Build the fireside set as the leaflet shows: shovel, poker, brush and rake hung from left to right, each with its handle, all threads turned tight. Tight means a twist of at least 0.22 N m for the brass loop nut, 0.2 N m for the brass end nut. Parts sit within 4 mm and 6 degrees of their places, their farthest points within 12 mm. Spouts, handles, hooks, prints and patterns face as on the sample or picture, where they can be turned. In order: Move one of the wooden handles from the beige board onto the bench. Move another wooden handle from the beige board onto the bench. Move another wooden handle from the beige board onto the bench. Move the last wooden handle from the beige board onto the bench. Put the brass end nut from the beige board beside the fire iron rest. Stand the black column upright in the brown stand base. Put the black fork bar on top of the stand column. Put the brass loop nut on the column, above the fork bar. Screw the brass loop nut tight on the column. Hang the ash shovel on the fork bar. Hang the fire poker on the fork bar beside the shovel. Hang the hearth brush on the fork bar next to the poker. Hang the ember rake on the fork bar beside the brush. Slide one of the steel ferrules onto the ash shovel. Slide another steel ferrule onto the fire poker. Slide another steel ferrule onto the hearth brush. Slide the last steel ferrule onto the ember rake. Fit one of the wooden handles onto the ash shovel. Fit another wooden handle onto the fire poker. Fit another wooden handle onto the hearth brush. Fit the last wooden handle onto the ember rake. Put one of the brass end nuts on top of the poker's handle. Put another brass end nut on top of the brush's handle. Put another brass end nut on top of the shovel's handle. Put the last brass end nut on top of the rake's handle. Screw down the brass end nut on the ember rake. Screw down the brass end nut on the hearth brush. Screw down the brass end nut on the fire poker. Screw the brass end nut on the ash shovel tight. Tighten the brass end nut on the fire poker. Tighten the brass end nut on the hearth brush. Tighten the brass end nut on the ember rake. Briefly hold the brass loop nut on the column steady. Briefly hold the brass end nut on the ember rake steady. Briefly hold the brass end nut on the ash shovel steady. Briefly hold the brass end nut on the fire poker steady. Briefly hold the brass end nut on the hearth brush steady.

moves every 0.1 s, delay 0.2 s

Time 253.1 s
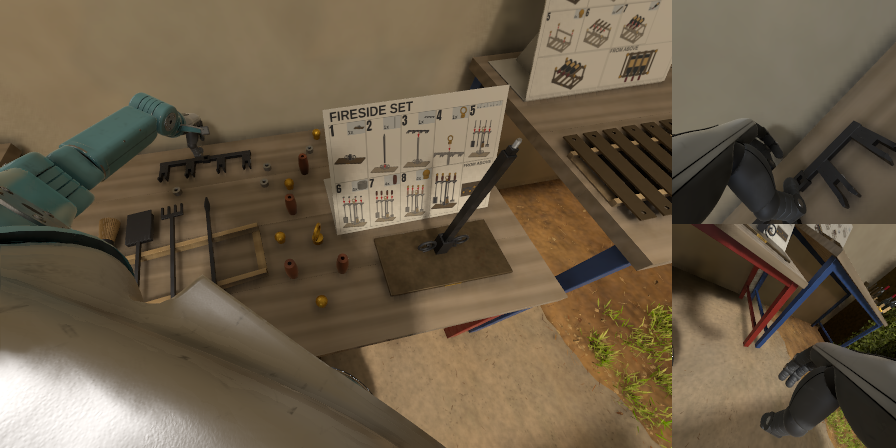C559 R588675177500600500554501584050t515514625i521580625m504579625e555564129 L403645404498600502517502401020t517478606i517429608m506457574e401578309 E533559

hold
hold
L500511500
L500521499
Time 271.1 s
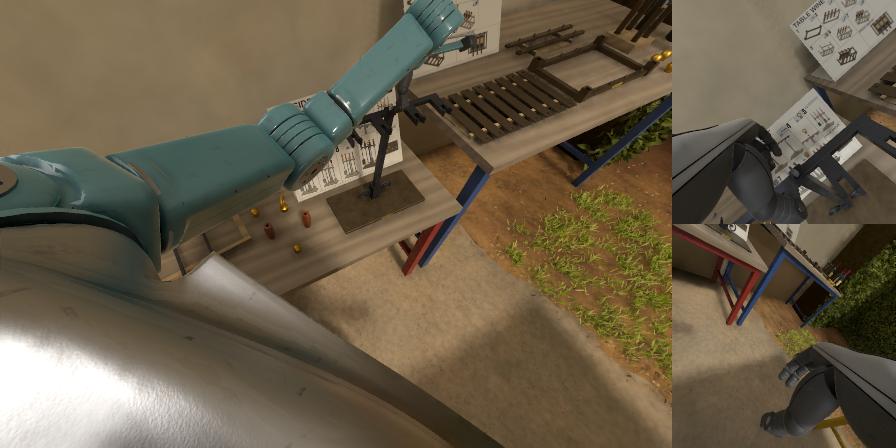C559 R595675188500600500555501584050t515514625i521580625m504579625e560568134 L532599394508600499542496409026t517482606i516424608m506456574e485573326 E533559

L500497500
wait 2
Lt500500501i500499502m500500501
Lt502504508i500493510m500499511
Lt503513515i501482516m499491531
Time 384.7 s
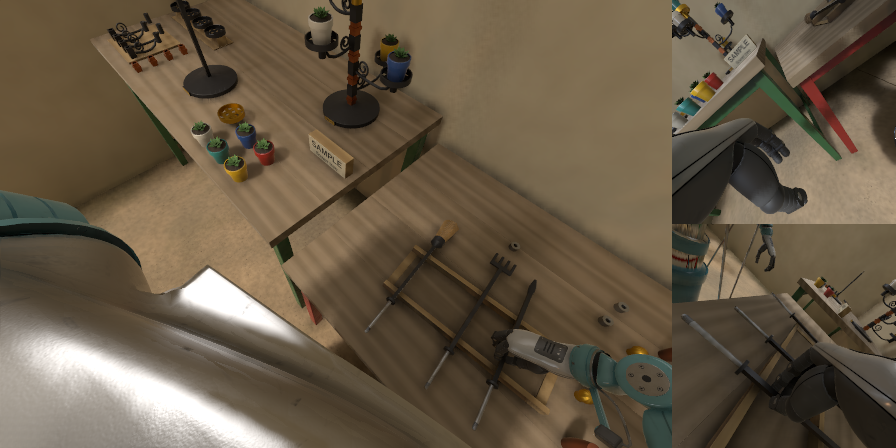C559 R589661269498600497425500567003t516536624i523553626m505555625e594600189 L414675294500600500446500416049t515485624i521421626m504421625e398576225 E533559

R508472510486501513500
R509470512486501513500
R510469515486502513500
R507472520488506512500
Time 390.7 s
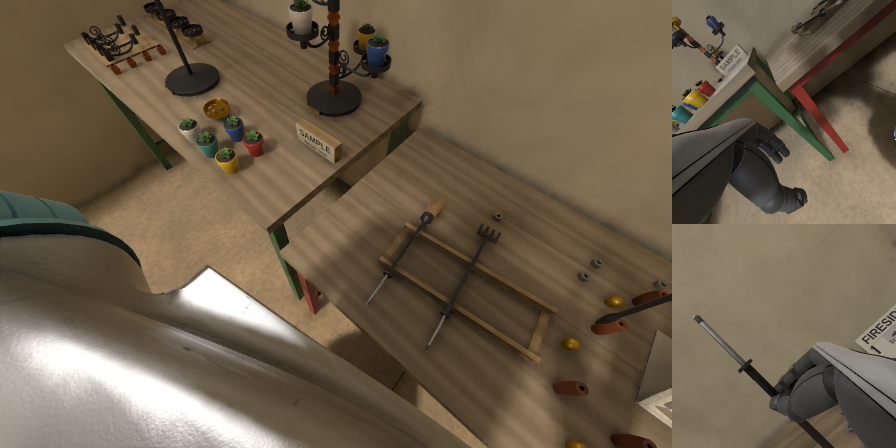C559 R628584283469507595595502530002t515537624i519554626m505554625e579605181 L414675294500600500446500416049t515485624i521421626m504421625e399576226 E533559

B455501459
B467501469
B482501483
B494500491
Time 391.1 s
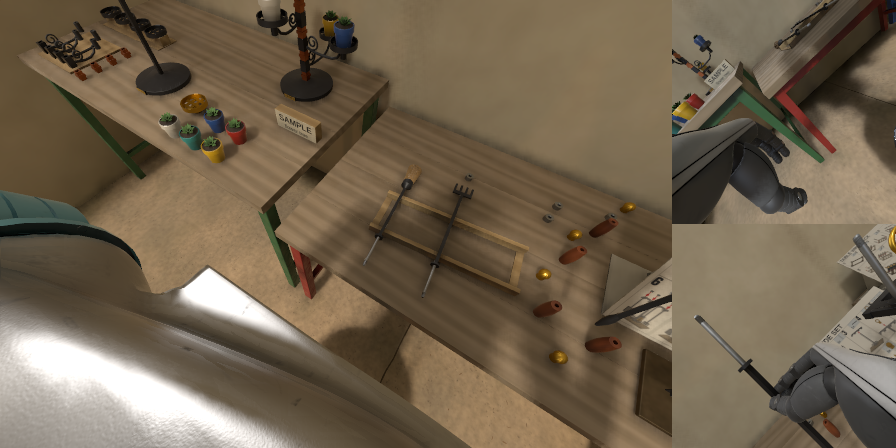C559 R628584284470507595595502530002t515537624i519554626m505554625e579605180 L414675294500600500446500416049t515485624i521421626m504421625e399576226 E533559

B496497485
B491493468
B485491451
B481489441
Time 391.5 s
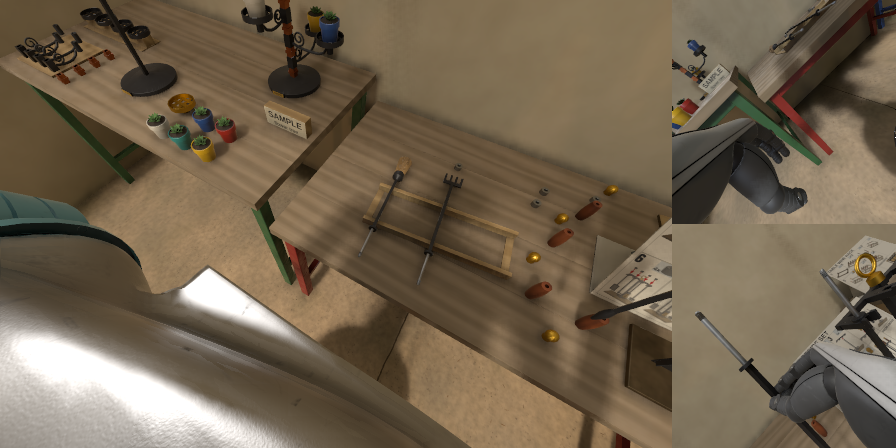C559 R628584283469507595595502530002t515537624i519554626m505554625e577605178 L414675294500600500446500416049t515485624i521421626m504421625e398576224 E533559

B480489439
B482490445
B487493457
B492496474
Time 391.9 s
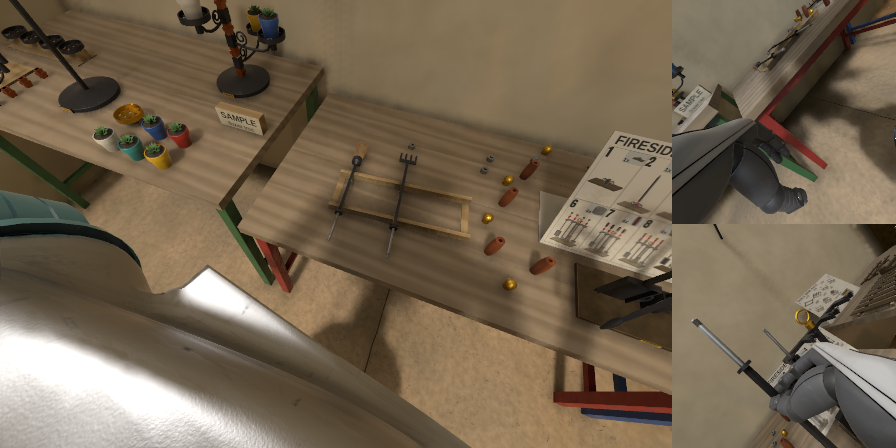C559 R628584283469507595595502530002t515537624i519554626m505554625e578605180 L414675294500600500446500416049t515485624i521421626m504421625e398576225 E533559

hold
hold
Rt503520492i501484493m500495498
hold
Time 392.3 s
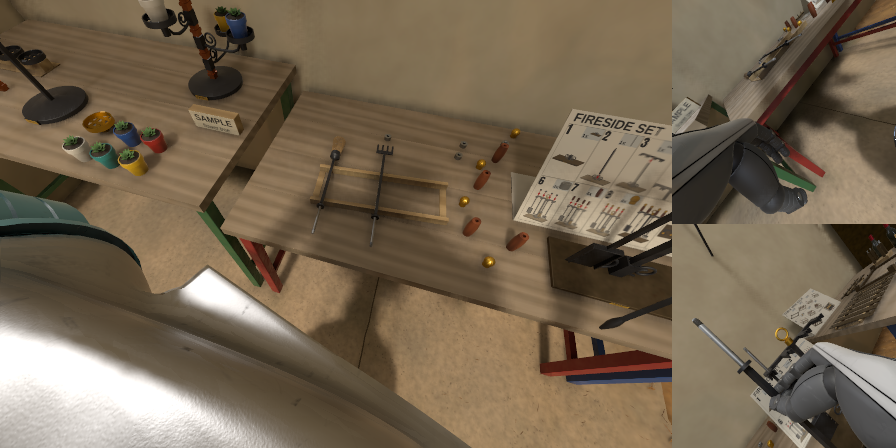C559 R628584283469507595595502530002t515537624i519554626m505554625e577605177 L414675294500600500446500416049t515485624i521421626m504421625e398576226 E533559

hold
Ri498486494m500494497
E487492
E460477
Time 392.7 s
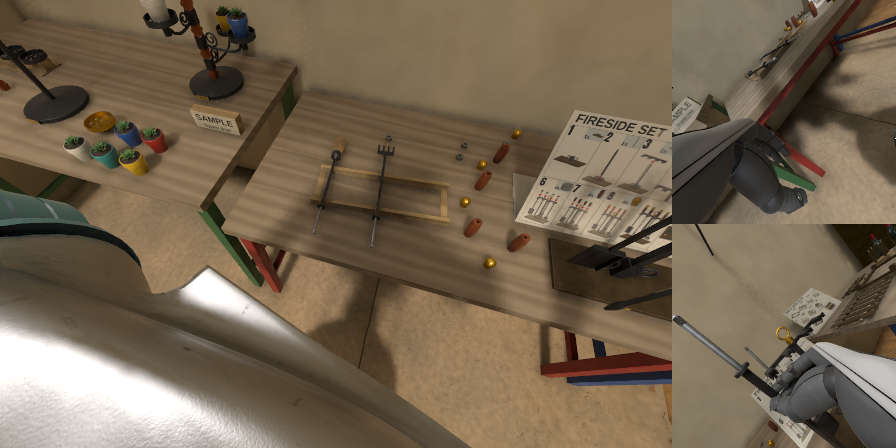C559 R628584283469507595595502530003t514536624i522553626m504556626e577605177 L414675294500600500446500416049t515485624i521421626m504421625e398576225 E533559

E426457
E395440
E377429
E373427
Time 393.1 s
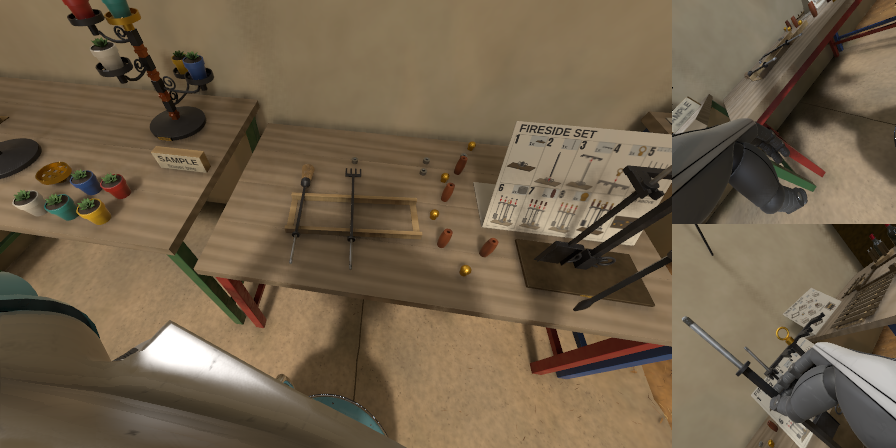C552 R617586306452507587588502548003t514537624i520553626m504555625e587607191 L404676275500600500464500407049t515485624i521421626m504421625e402578204 E522552

E387434
E415450
E451471
hold
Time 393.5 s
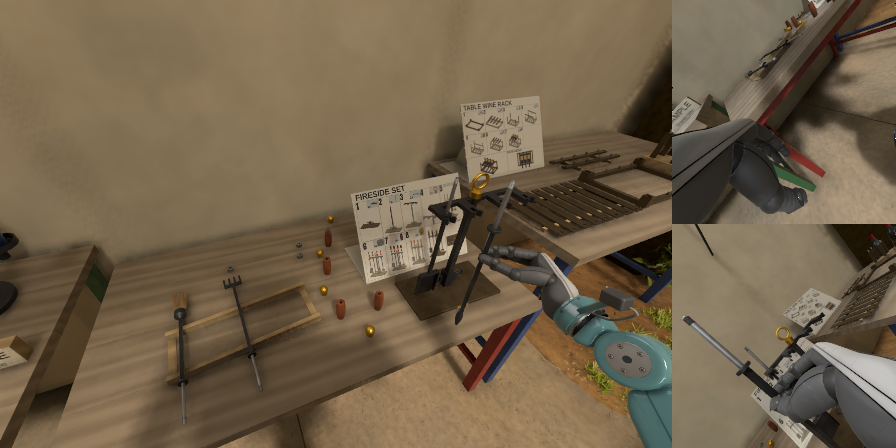C535 R566591352415507552552502586003t514537624i520553626m504555625e597612237 L397681218500600500515500401049t515485624i521421626m504421625e430583156 E492535

hold
hold
hold
hold
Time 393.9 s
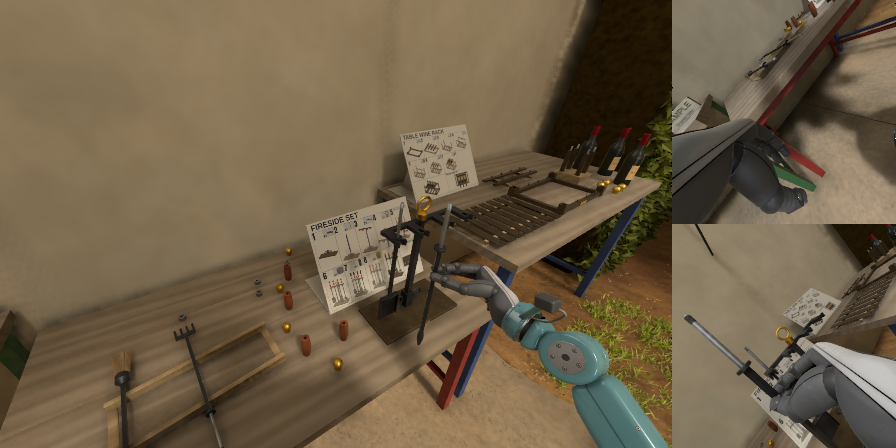C531 R551592358409507541541502591003t514537624i520553626m504555625e596613248 L399683206500600500526500404049t515485624i521421626m504421625e440584148 E485531

hold
R501490502500501500500
R502479505500503500500
R503467509500506501500
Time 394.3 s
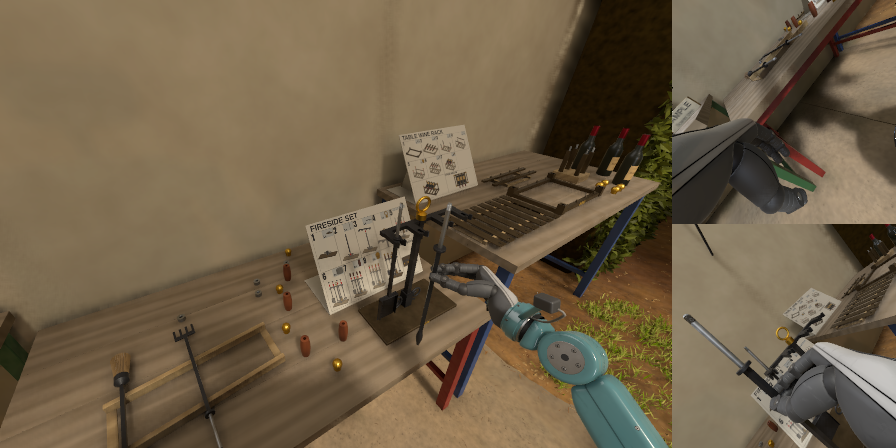C531 R551592358409507541541502591003t514537624i520553626m504555625e596613248 L399683206500600500527500404049t515485624i521421626m504421625e440584148 E485531

R504458511500508501500
R505453513500509501500
R506454515500511500500
R509462518500514500500t505520492
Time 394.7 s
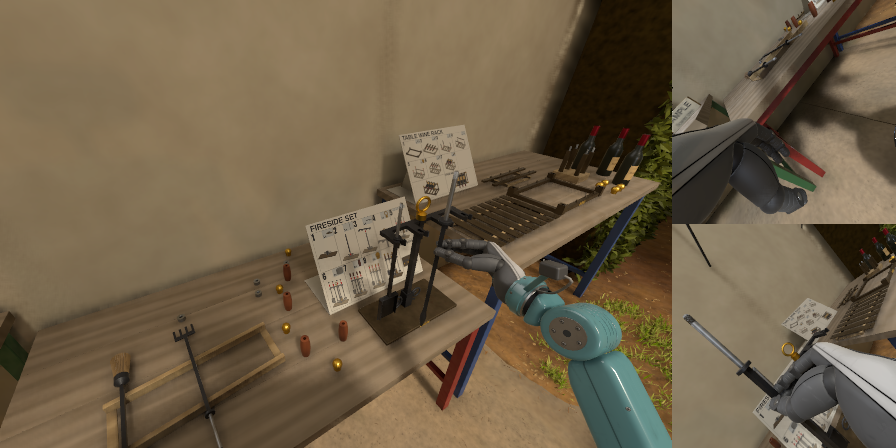C531 R553577362413506549549503587003t514537624i520553626m504555625e591615256 L399683206500600500527500404049t515485624i521421626m504421625e440584148 E485531

R511473520500516501500
R512487521500518501500
R512500520500518500500
R511516518500517500500e474506502
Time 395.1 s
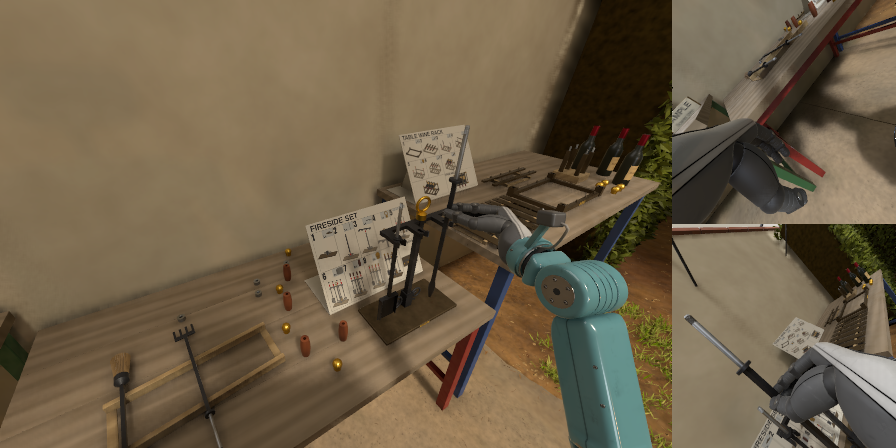C531 R557563371425506566566503575003t515537624i520554626m504555625e582614271 L399683206500600500527500404049t515485624i521421626m504421625e440584148 E485531

R511529516499516499500e485507491
R509541511499513499500e497507481
R507547507499509499500e503507476
R505551504499506499500e501507476
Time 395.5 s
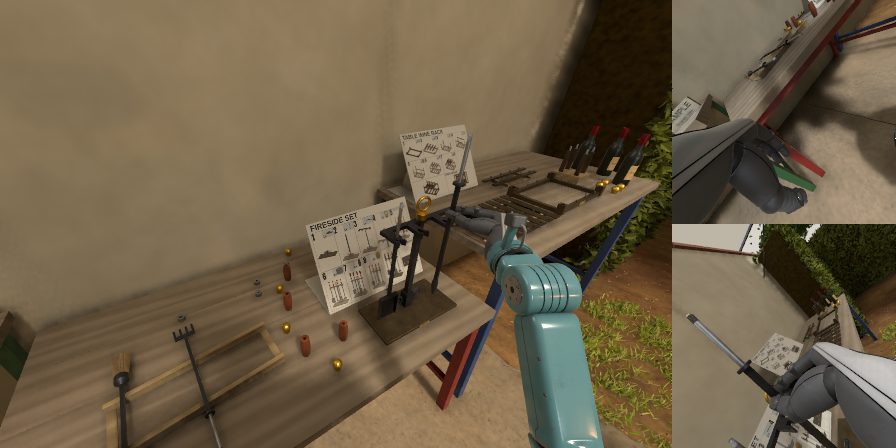C531 R563571379443507582582503557003t515537624i520554626m504555625e572616272 L399683206500600500527500404049t515485624i521421626m504421625e440584148 E485531

R504551504499506499500e500506479
R504551503499506499500e501504483
R503548504499505499500e500503488
R499537510499504500500e498500500
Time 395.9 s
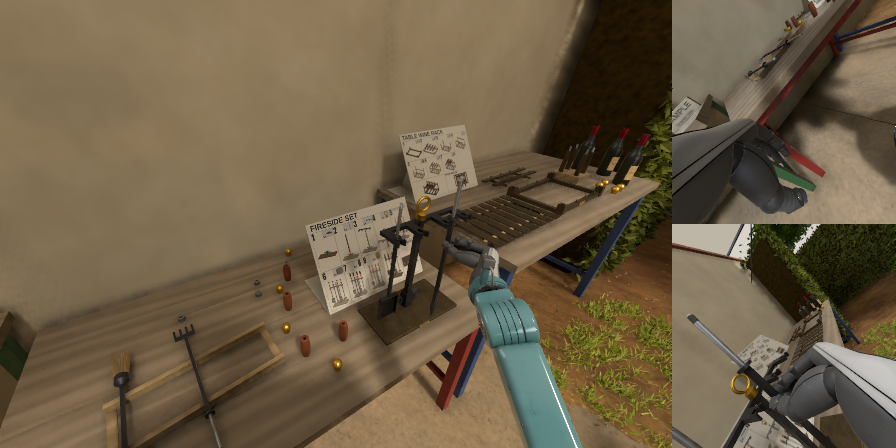C531 R565593381452509587588503548003t515537624i520554626m504555625e572619263 L399683206500600500527500404049t515485624i521421626m504421625e440584148 E485531

R494524517499503500500e496498511
R491511519e498496517
R491503516e497496516
R495499509e497498510
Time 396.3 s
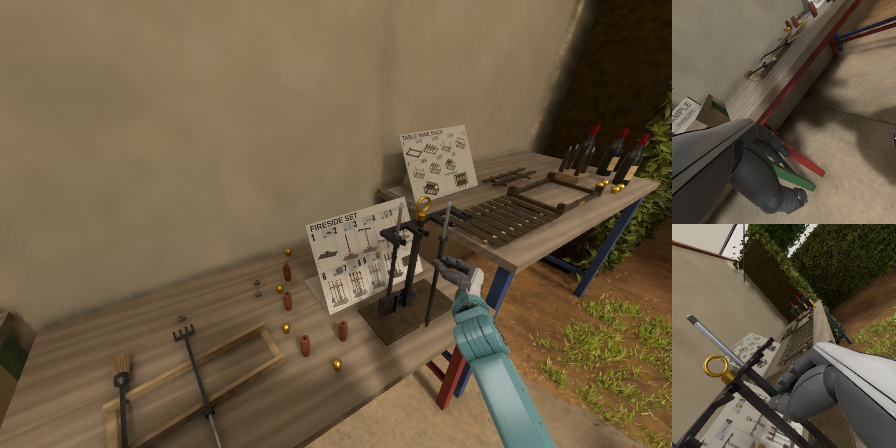C531 R564607386457510589590503543002t515537624i520554626m504555625e572620262 L399683206500600500527500404049t515485624i521421626m504421625e440584148 E485531

R498499503e499499504
hold
hold
R495499506499500499500
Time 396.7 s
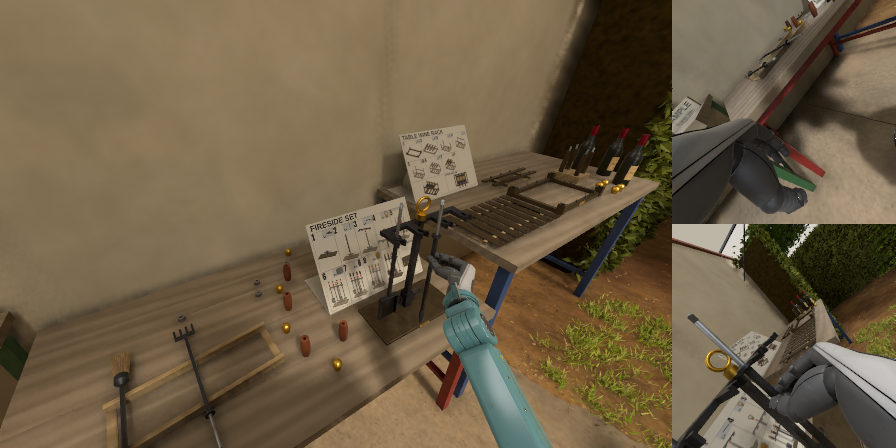C531 R562607390457510590590503543002t515537624i520554626m504555625e571619267 L399683206500600500527500404049t515485624i521421626m504421625e440584148 E485531

R490499512498501498500e498496514
R489499515e501494517
R491499514499500499500
R492499513499500500500
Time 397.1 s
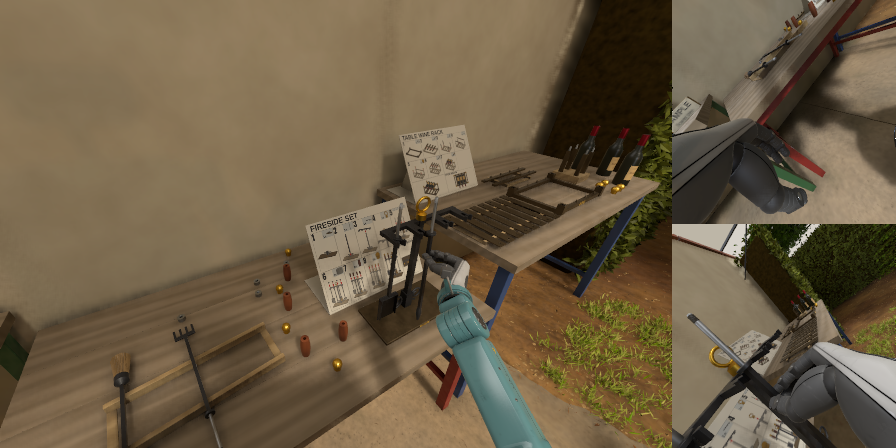C531 R560607393458512590590502543002t515537624i520554626m504555625e570618270 L399683206500600500527500404049t515485624i521421626m504421625e440584148 E485531

R492500513
R492501513e494496512
R494501512e499495512
R497503506e502497507
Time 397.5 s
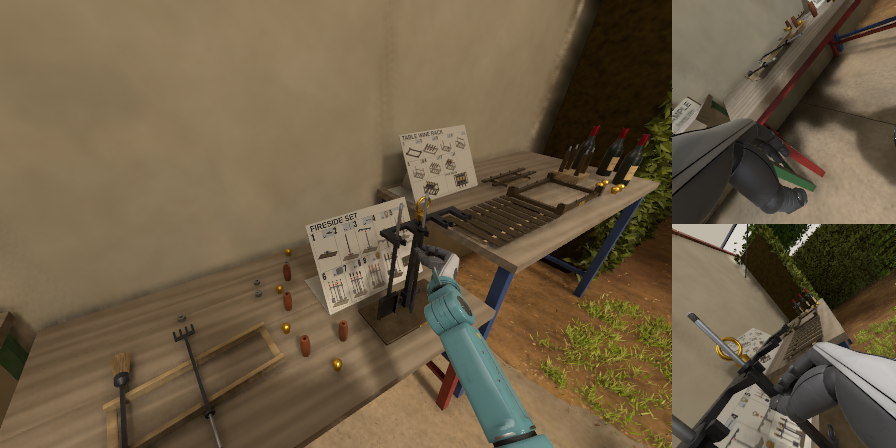C531 R556607399458513590591502542003t515537624i520554626m504555625e568616276 L399683206500600500527500404049t515485624i521421626m504421625e440584148 E485531

R499506501e503499501
R500505499e503500499
R500502500
hold
